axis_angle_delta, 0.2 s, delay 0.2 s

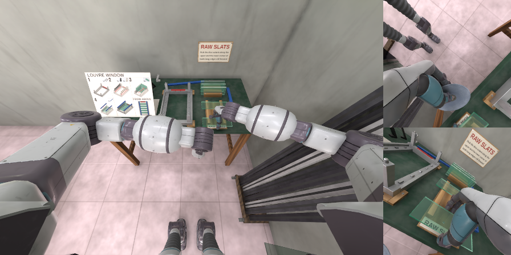R 665 -175 35, 1 0 -100, 100 1 1, 75, tips 22 9 153, 33 105 155, 9 105 155. L 479 -57 80, 78 -25 -57, 55 -17 82, 0, tips 22 -48 152, 34 -66 155, 9 -68 154. Base. Head 0 54. Camera 118 0 726, 58 0 -81, 0 -100 0

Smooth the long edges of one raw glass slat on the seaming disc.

right position: 0.1 0.0 0.2; gripper: 8.8; thumb: 0.0 -0.6 0.0; index: 0.0 0.6 0.0; middle: 0.0 0.6 0.0
left position: 0.0 0.0 0.0; thumb: 0.2 -1.2 -0.4; index: -0.2 0.8 -0.3; middle: -0.1 0.6 -0.3
base: 0.0 0.0 0.0
